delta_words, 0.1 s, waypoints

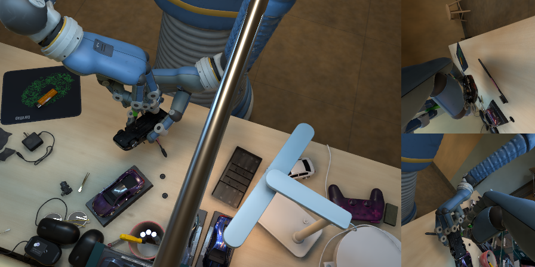R -122 766 465, 9 98 -16, 100 -8 3, 0, tips 27 63 197, 42 86 199, 11 89 199, -19 69 90. L -102 894 454, -51 40 -76, 77 -17 -61, 32, tips 26 -37 198, 27 -117 199, 11 -72 101, -19 -69 90. Camera 993, 6 90 44, 100 -6 0

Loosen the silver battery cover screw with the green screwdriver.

R down 2 near 1 ccw 14 tipleft 3t501510497i499495498m500495498r500500500 L right 1 up 2 tipleft 1 close 15t500473494i502528494m500500500r500500500
